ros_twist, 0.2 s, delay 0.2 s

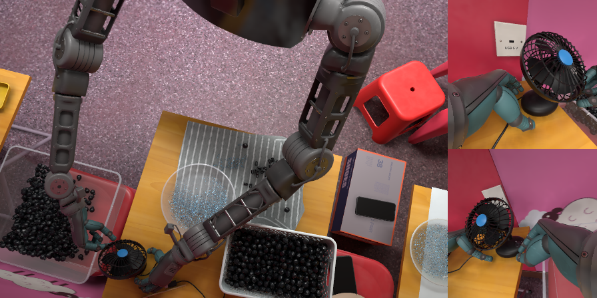R 668 -92 44, -10 76 -65, 99 13 0, 0, tips 15 38 124, 16 56 125, 6 44 74, -10 40 66. L 687 28 20, 19 -61 -77, -98 -14 -13, 72, tips 16 -5 125, 21 -91 125, 4 -92 125, -11 -94 121. Base. Camera 529 196 1150, -22 -10 -97, -44 90 1

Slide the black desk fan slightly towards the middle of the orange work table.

right_twist: {linear: {x: 0.000, y: 0.000, z: 0.000}, angular: {x: 0.00, y: 0.00, z: 0.00}}
right_gripper: {position: 0.000}
right_thumb: {thumb_x: 0.000, thumb_y: 0.000, thumb_z: 0.000}
right_index: {index_x: 0.000, index_y: 0.000, index_z: 0.000}
right_middle: {middle_x: 0.000, middle_y: 0.000, middle_z: 0.000}
right_ring: {ring_x: 0.000, ring_y: 0.000, ring_z: 0.000}
left_twist: {linear: {x: -0.007, y: 0.072, z: 0.079}, angular: {x: -0.14, y: 0.19, z: 0.05}}
left_gripper: {position: 0.074}
left_thumb: {thumb_x: 0.000, thumb_y: 0.000, thumb_z: 0.000}
left_index: {index_x: 0.000, index_y: 0.000, index_z: 0.000}
left_middle: {middle_x: 0.000, middle_y: 0.000, middle_z: 0.000}
left_ring: {ring_x: 0.000, ring_y: 0.000, ring_z: 0.000}
cmd_vel: {linear: {x: 0.000, y: 0.000}, angular: {z: 0.00}}
